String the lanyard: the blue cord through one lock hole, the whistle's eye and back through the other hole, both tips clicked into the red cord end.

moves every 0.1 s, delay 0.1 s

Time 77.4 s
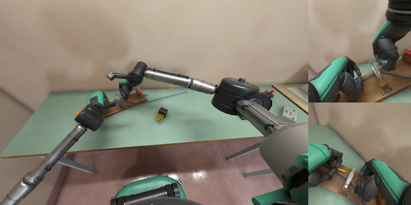C548 R461606353478595478448508585005t518533606i518562608m506544574r490540566l479539560e564558310 L443607344500587549547543423000t517463606i519448608m507456563r490457556l478458551e408595231 E489540

hold
hold
hold
hold
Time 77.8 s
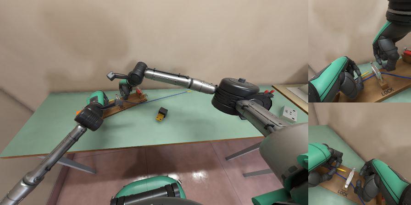C548 R461607353478595478449508585005t518533606i518562608m506544574r490540566l479539560e564558310 L443607344500587549547543423000t517463606i519448608m507456563r490457556l478458551e408595231 E489540

hold
hold
hold
hold
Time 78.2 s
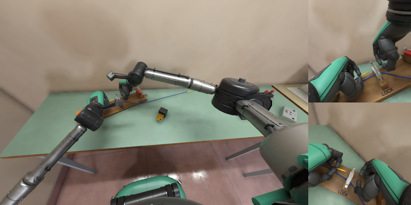C548 R461607353478595478449508585005t518533606i518562608m506544574r490540566l479539560e564558310 L443607344500587549547543423000t517463606i519448608m507456563r490457556l478458551e408595231 E489540

hold
hold
hold
R498499499 L503499501500503500500
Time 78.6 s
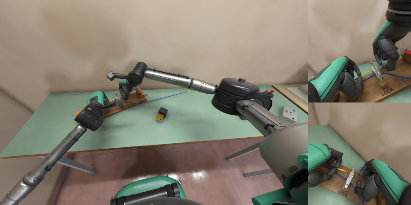C548 R461607353478595478449508585005t518533606i518562608m506544574r490540566l479539560e564558310 L443607344500587549547543423000t517463606i519448608m507456563r490457556l478458551e408595231 E489540

R497499498500499501500 L505499503500506501500
R496500497 L507499505500507501500
R496500497499500500500 L508500505500506500500
R496500497499500500500 L508500504500504500500
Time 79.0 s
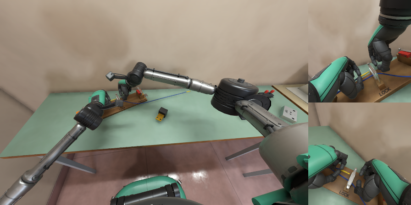C548 R460606352477595478448508585005t518533606i518562608m506544574r490540566l479539560e564559310 L445607345503587549540544419000t517463606i519448608m507456563r490457556l478458551e407594232 E489540

R497499498 L506500503
hold
hold
L500499500
